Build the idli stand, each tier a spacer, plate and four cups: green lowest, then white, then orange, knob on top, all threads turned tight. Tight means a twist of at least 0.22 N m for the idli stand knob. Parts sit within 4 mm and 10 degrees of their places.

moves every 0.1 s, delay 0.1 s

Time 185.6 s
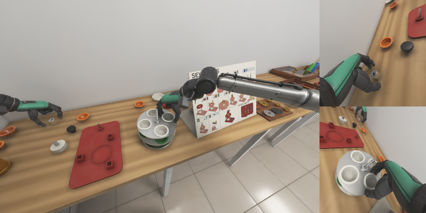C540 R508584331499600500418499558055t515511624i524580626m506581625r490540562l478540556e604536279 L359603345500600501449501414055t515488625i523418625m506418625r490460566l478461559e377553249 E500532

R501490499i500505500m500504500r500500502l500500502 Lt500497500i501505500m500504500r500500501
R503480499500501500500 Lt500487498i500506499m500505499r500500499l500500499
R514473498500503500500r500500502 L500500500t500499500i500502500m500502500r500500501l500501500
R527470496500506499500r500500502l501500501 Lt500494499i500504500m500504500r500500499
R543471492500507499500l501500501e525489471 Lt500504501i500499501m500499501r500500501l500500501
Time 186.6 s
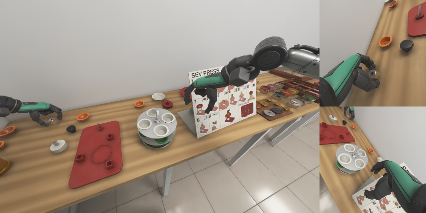C540 R537564326500600500429500570063t515508624i524586626m506586625r490540566l478539559e620531257 L358604345500600501449501414041t515481625i524425625m506424626r490460566l479461560e377554249 E500532

R565490487499508499500
R566492487499508499500
R566493487499508499500
R565493488499508499500
R561494489500508499500
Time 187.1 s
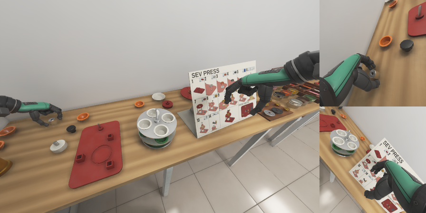C540 R571559319500600499439501580063t515508624i524586626m506586625r490540566l478539559e627535232 L358604345500600501449501414041t515481625i524425625m506424626r490460566l479461560e377554249 E500532

R555494491500508500500
R542496493499507500500e500504483
R529497495499505499500e500504491
R515499498e500503496
hold
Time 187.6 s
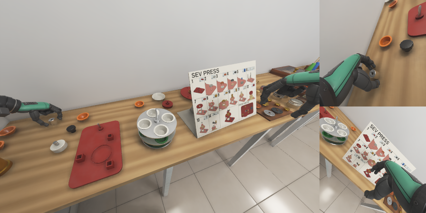C540 R596556315500600499450501587063t515508624i524586626m506586625r490540566l478539559e627537219 L358604345500600501449501414041t515481625i524425625m506424626r490460566l479461560e376554249 E500532

R500500500
R499499500500500500500
Lt500496500i500502500m500503500
L500499500500501500500t500491500i500508500m500509500
L500499500500502500500t500487500i500511500m500512500
L500500500500502500500i500512500m500511500
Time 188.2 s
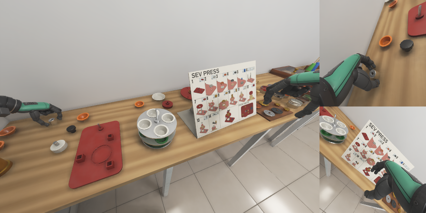C540 R597556315501600499450501587063t515508624i524586626m506586625r490540566l478539559e627537219 L358604345500600501449501414035t515478625i524427625m506428626r490460566l479461560e377554249 E500532

Lt500495499i500502500m500503499r500500499l500500499
Lt501485495i499506498m500507497r500500498l500500498
Lt503472488i498511495m500513493r500500497l501500497
Lt503467485i498516494m499517492r500500497
Lt503469486r500500497l501499497
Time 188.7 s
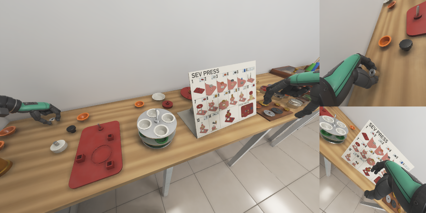C540 R597556315501600499450501587063t515508624i524586626m506586625r490540566l478539559e628537219 L359604345500600501447501415017t516468624i524436625m506435625r490460564l478461558e377554250 E500532

Li498516495m499519492r500500497
L500498499r500500497l501500498
L500490499500499500500r500500497l500500498
L501481499
L506470496500502500500t502472487i497513495m499516492r500499497l500500498
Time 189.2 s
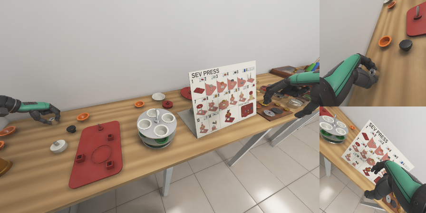C540 R597556315501600499450502587063t515508624i524586626m506586625r490540566l478539559e628537219 L359603345500600501448501415015t516467624i525437625m506436625r490460560l479460554e377553250 E500532

L512463491500507500500t502474489i497512496m499515493l500499498
L520459484500514500500t501476490i497511496m500515493e493483489
L527459479499520500500r500499499
L529464477499522500500l500499499
L527471479499521500500t501475490r499499499
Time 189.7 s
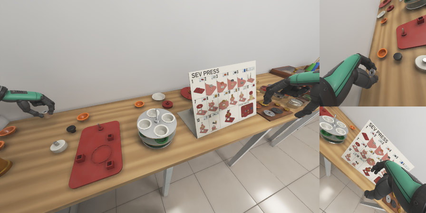C540 R597556315501600499450502587063t515508624i524586626m506586625r490540566l478539559e628537219 L366584339500600501434500425016t516467624i523437625m506436625r490459557l478459552e374547245 E500532

L521480483499516499500r499499499
R500500500 L515486488500510499500
L508493493
hold
hold
